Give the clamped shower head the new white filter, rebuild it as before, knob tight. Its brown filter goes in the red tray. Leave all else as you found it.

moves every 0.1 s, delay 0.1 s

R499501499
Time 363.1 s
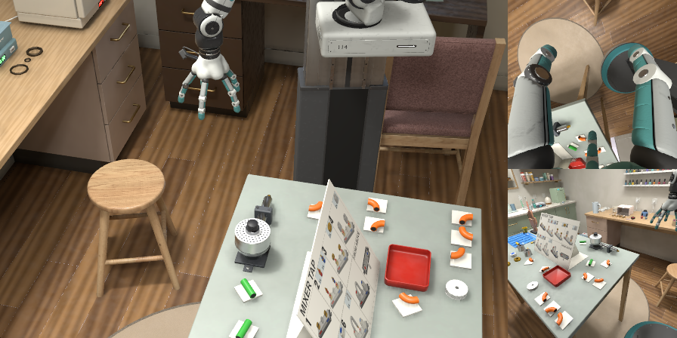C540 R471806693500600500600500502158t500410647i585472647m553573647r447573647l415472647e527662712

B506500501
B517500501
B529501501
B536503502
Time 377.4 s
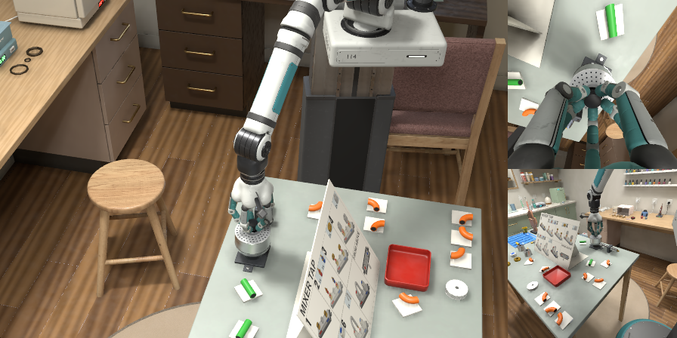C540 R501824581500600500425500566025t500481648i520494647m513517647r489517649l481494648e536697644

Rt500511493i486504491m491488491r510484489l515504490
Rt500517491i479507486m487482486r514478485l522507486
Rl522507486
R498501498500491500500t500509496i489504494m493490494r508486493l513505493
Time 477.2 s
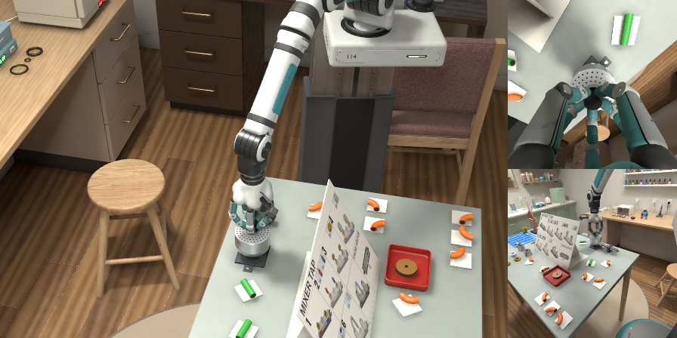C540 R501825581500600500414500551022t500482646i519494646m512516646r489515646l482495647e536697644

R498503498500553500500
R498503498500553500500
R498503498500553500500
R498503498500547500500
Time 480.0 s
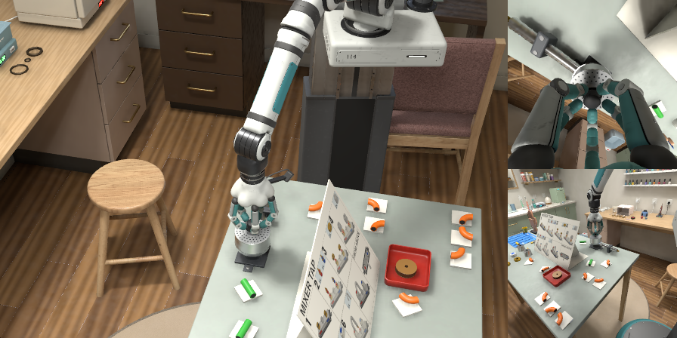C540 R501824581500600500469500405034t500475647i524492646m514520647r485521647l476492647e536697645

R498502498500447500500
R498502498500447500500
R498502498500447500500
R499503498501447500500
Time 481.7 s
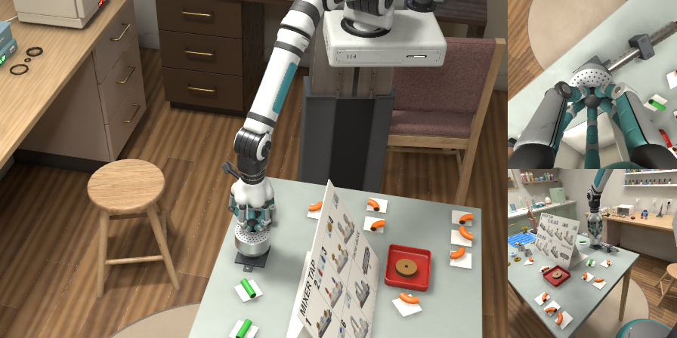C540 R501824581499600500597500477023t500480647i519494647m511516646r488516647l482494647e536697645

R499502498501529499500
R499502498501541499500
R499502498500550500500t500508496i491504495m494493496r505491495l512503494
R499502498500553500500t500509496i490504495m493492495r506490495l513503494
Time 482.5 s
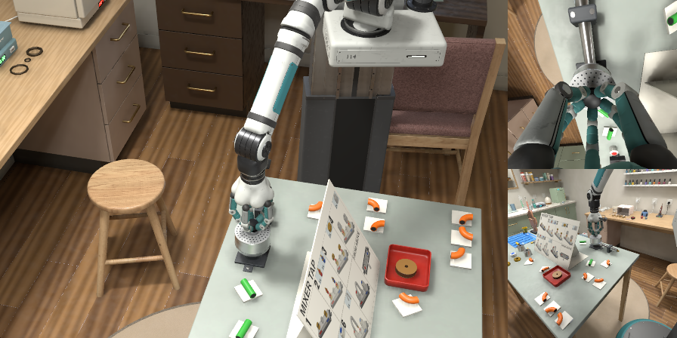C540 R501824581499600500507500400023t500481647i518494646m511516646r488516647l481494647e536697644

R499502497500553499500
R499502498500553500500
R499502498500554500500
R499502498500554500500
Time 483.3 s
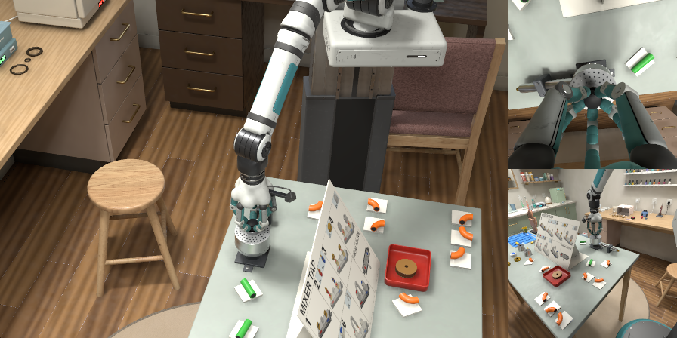C540 R501824581500600500401500484023t500481646i518494646m511516646r489516647l482494647e536697644

R499502498500553500500
R498502498500553500500
R498502498500554500500
R499502498500554500500
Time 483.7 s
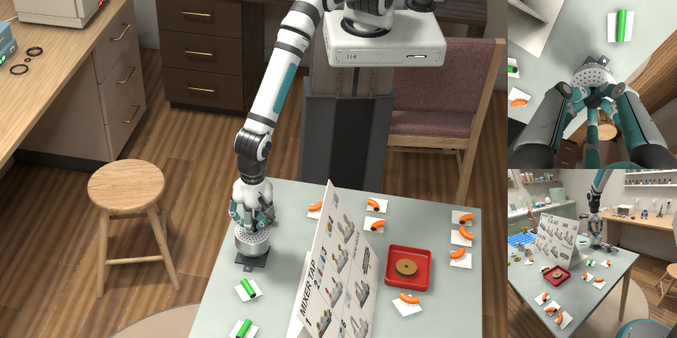C540 R501824581499600500426500567023t500481646i519494646m511516646r489516647l482494647e536697644

R499502498500553500500
R499502498500553500500
R498502498500551499500
R498502498500543499500i488503494m492490494r506488494l514504493
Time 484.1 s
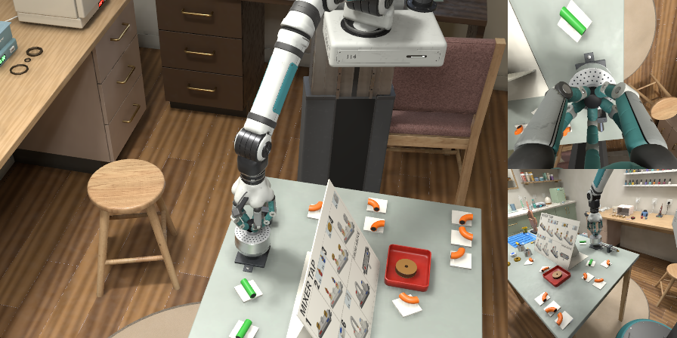C540 R501824581500600500495500600023t500481647i519494646m511516646r489516647l482494647e536697645

R499502498500532500500t500506497i492502496m495494496r504492496l509503495
Rt500501499i498501499m499499499r501498499l502501499
Rt500499500i501500500m500501500r500501500l500499500
Rm500501500r499501500l500499500
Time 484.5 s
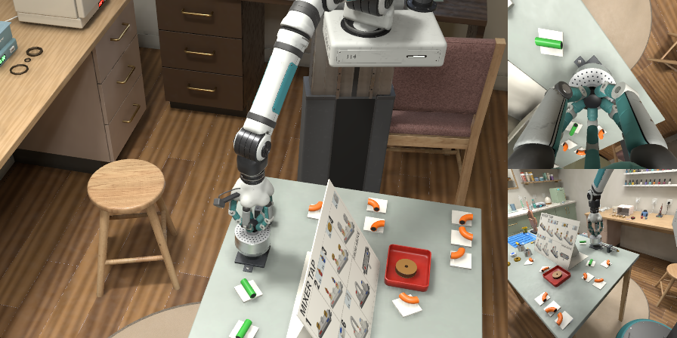C540 R501824581500600499532501595024t500480647i519493647m512516647r489516647l481494647e536697645

R498502498501495500500i501500500m500501500l499500500
R498502498501483500500t500499500m500501500r499501500l499500500
R498502498500470500500t500497500i503499500m502503500r498503500l496499500
R499502498500459500500t500495499i504499499l496499499
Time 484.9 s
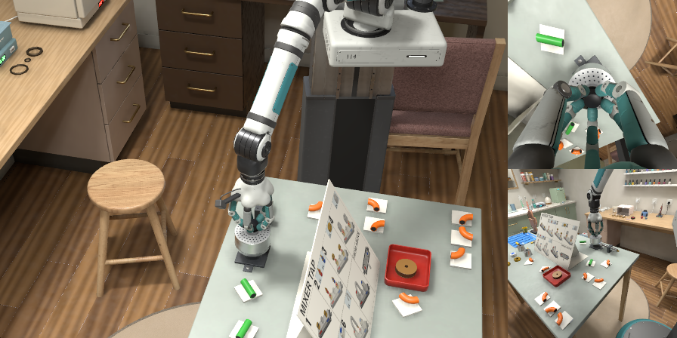C540 R501824581500600500522500598027t500479647i521493647m512518647r488517647l480493647e536697644

R498502497500451500500t500497500r498503500
R498502497500448500500i502500500
R498502498500447500500
R498502498501447500500
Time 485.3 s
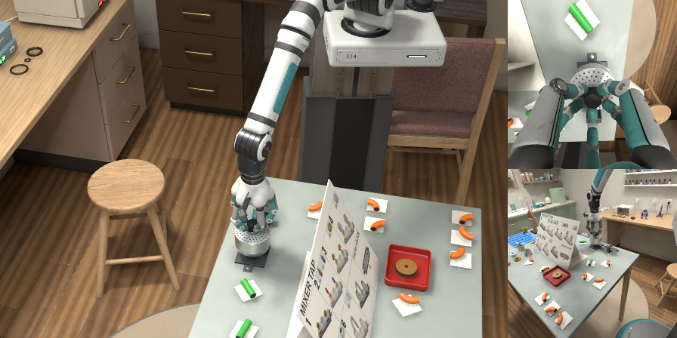C540 R501824581499600500455500589034t500475647i524493646m514520647r486520647l476492646e536697644

R498502498501447500500i499500500
R498503498500447500500
R498502498500447499500
R498502498501447500500
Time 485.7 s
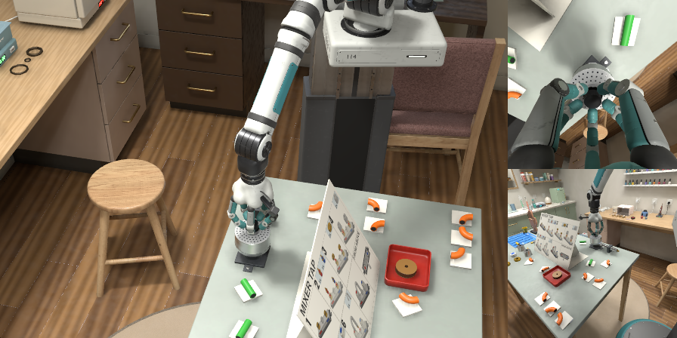C540 R501824581499600500402500522034t500475647i524493646m514520647r485521647l476492646e536697645

R498502497501447500500
R499502497500447500500
R499502498500447500500
R498502498500447500500
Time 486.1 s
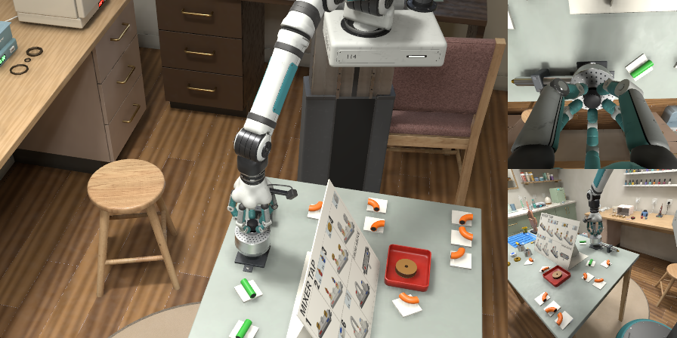C540 R501824581499600500416499446034t500475647i524493646m514520647r485521647l476492646e536697644

R498502498501447500500
R498503498501447500500
R499503498500447500500
R498502498500447500500
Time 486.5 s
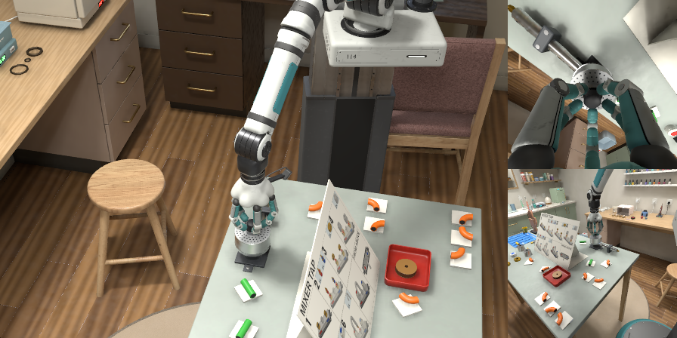C540 R501824581499600500479500402034t500475647i524493646m514520647r485521647l476492646e536697644

R498501498501447500500
R498502497501447500500
R499503497500447500500
R499502498500448500500
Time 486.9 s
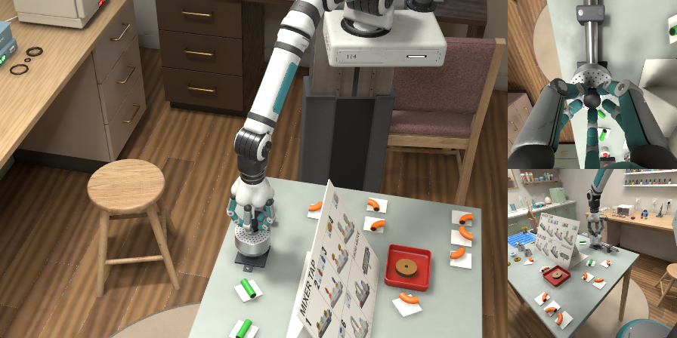C540 R501824581500600500546500411034t500475647i524493646m514520647r485521647l476492646e536697644

R498502498501450500500t500503500i498500500m498498500r502497500l502501500
R498502498501457500500t500506500i496501500m497496500r503495500l504501500
R498502498500468500500i496501500m497495500l504501500
R498502498500483500500t500506499i496501500m497495499r504495499l505501500
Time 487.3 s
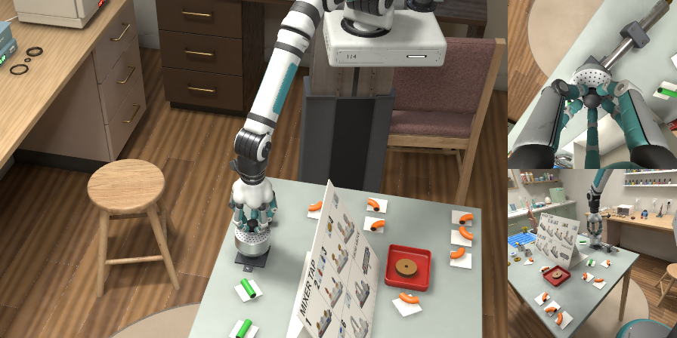C540 R501824581500600500595500469028t500478647i522493647m513518647r487518647l478493647e536697644

R498502498500494500500t500501499i495501500m497495499r504495499l505501500
Ri495501500m500499499r501499499l501500500
Rt500504499i498501499m498497499r502497498l502501499
Rt500508497i494502496m496494496r505493496l507503496
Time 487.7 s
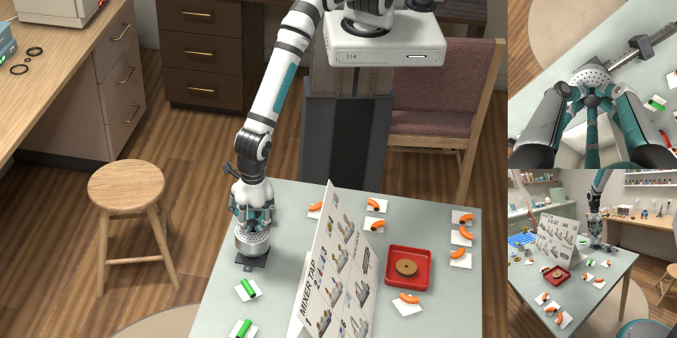C540 R501824581499600500598500478025t500479647i519494647m512516647r488516647l480493647e536697645

Rt500510496i491503494m494491495r507490494l510504494
Rt500508496i492502495r507491495l509503495
R499502497
R499502497500510500500t500509496i490503495m493490494r508490494l510503495
R499501497500523500500t500509495
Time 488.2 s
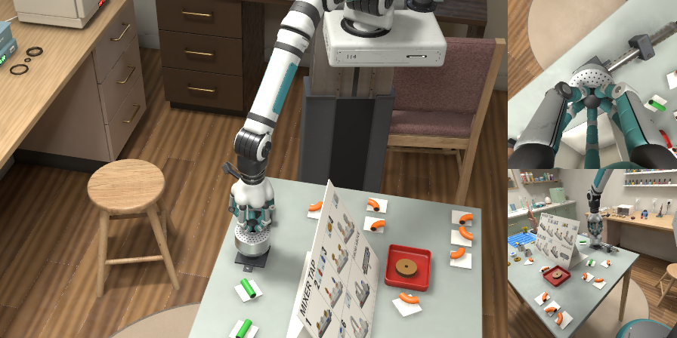C540 R501824581499600500597500477023t500480647i519494646m511515647r489515647l481494646e536697644

R499501497500536500500t500510495
R499502497500546499500i490504495r506490494l511502495
R499502498500552499500i489505494m491491493r507488493l512502494
R498501498500553500500t500512494i487506493m490490493r507487492l514503493
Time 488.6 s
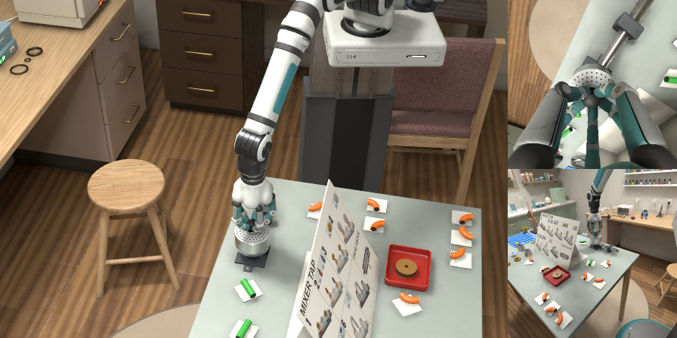C540 R501824581500600500569500428022t500480647i518493646m512515646r489515647l481494646e536697644

R498501498500553500500t500513494m490489492r508486492l515503493
R499501498500554500500
R499501498500554500500
R499501498500553499500m491488492r509486491
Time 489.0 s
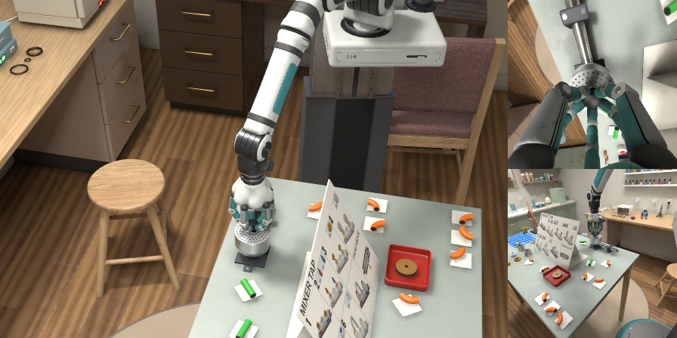C540 R501824581499600500507500400022t500481647i518494646m511515646r489515647l481494646e536697644

R498502498500553499500
R498502498500554500500
R499501498500554500500
R499501498500554500500
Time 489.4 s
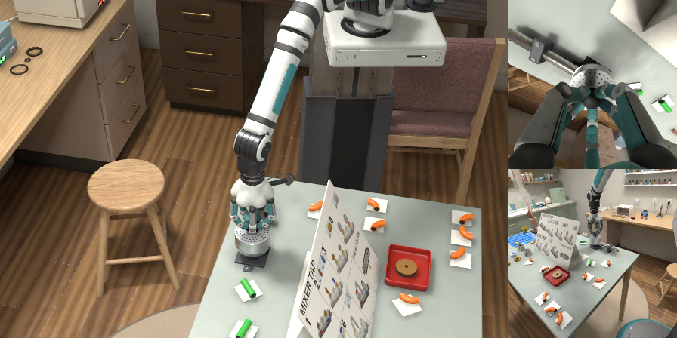C540 R501824581499600500427499432022t500481647i518495646m511515646r489515647l481494646e536697644

R499502498500553499500i487504493l515502492
R499502498500553499500
R499501498500554500500
R499501498500554500500
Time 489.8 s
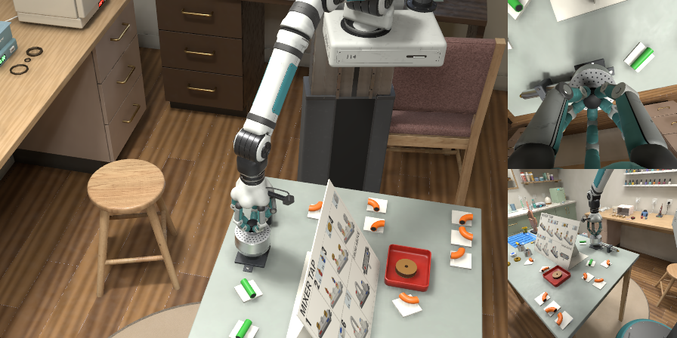C540 R501825581500600500400500494022t500481647i518495646m511515646r489515647l481495646e536697644

R499502498500553500500
R499502498500553500500
R499501498500554500500
R499501498500554500500
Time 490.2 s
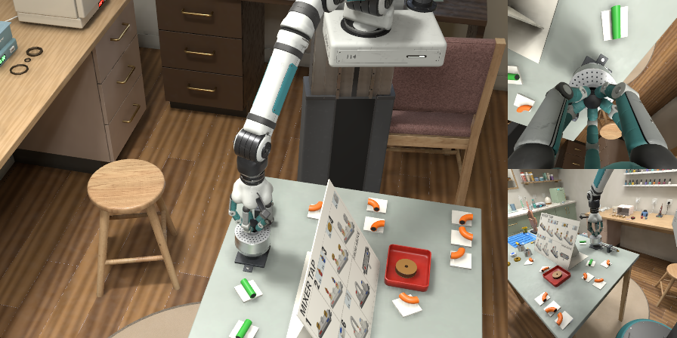C540 R501825581500600500433500574022t500481647i518495646m511515646r489515647l482495646e536697644

R499502498500554500500
R499502497500553500500
R499501497500547500500
R499501497500538500500t500511494i488503494m491489493r508488492l513501494
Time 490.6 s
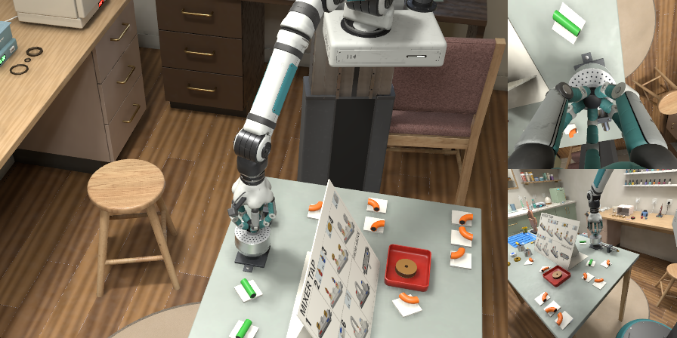C540 R501825581500600500505500600022t500481647i518495646m511515646r489515647l482494646e536697644

R499501497500524500500t500505497i494501497m496495497r504494497l506500497
Rt500499500i500501500m500500501r499500500l500501500
R499502497500500500500i501500500m500501500r499500500l499500500
Rr499500500
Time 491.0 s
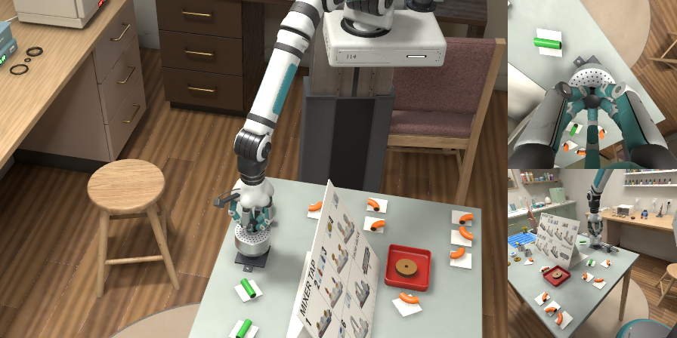C540 R501824581500600500533500594025t500479647i520494647m512516647r489516647l481494646e536697644

R499502498500489500500t500499500m500501499r499500500l499499500
R499502498500476500500t500498499i501500499m501501499r499501499l498499499
R498502498500463500500t500494499i504498499m503504499r497504499l495498500
R498502497500453499500t500496499i505497499m503504499
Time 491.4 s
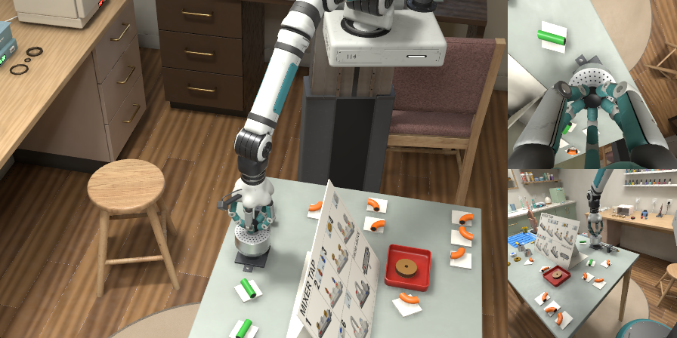C540 R501824581499600500509500600028t500478647i522494646m513518647r488517647l480494646e536697644

R498502498501448499500i504497500m502503500l497499501
R498502498501446500500i501499501m501501500
R498502498500446500500i499500501
R498502498500446500500m500499500
